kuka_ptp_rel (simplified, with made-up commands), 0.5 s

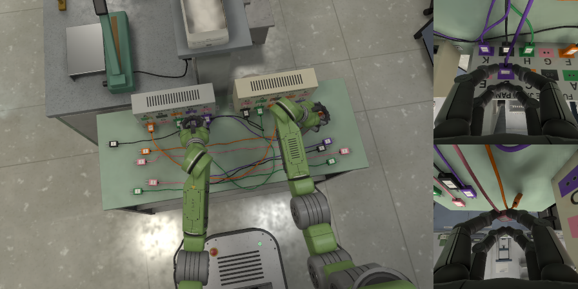R joints -3 8 57 37 -7 -118 29, 599 -358 938, 7 -73 -68, 99 10 0, 10, tips 18 -18 146, 18 8 146, -18 5 148, -18 -5 148. L joints -12 -21 71 66 15 -83 -55, 640 114 974, 73 -1 -69, 1 100 0, 18, tips 19 16 147, 18 -18 147, -18 -6 146, -18 4 146. Torso joints 698. Base. Camera 280 91 2014, 25 -4 -97, -17 -99 0

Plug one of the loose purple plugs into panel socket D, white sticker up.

R: PTP_REL {A1 0.60, A2 -5.19, A3 0.29, A4 1.22, A5 0.50, A6 -1.11, A7 6.29}
R: GRIP(0.0)
L: PTP_REL {A1 0.04, A2 0.18, A3 -0.09, A4 -0.17, A5 0.01, A6 0.06, A7 -0.04}
L: GRIP(3.0)
